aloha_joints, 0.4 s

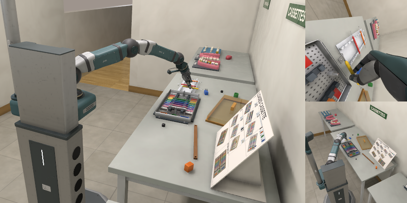R joints 35 67 43 29 -46, 707 -469 69, -8 -47 -88, 100 0 -9, 0, tips 15 36 124, 16 56 126, 7 45 63. Torso joints 616. Base. Camera -897 -712 656, 87 27 -41, 32 -94 7
[0.610, 1.168, 0.755, 0.508, -0.795, 0.00, 0.015, 0.036, 0.124, 0.016, 0.056, 0.126, 0.007, 0.045, 0.063, 0.616, 0.000, 0.000, 0.000]

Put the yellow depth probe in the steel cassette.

[0.608, 1.175, 0.744, 0.512, -0.794, 0.00, 0.016, 0.045, 0.121, 0.017, 0.048, 0.123, 0.007, 0.045, 0.063, 0.616, -0.094, -0.002, 0.037]
